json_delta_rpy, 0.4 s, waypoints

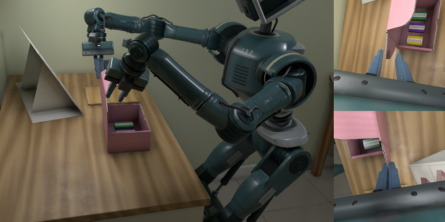R 590 -141 978, -3 34 -94, 100 0 -4, 2. L 579 162 1032, 26 -49 -83, -94 8 -34, 27. Base. Camera 728 1129 1464, -27 -86 -44, -96 27 7

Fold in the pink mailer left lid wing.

{"right": {"position": {"x": 0.0, "y": -0.1, "z": 0.0}, "rotation": {"roll": 0.3, "pitch": 0.1, "yaw": 0.0}, "grip": 0.00}, "left": {"position": {"x": 13.9, "y": 5.0, "z": -19.2}, "rotation": {"roll": 10.3, "pitch": 20.5, "yaw": 5.7}}, "base": {"forward": -0.1, "left": 0.1, "turn_left": 0.0}}
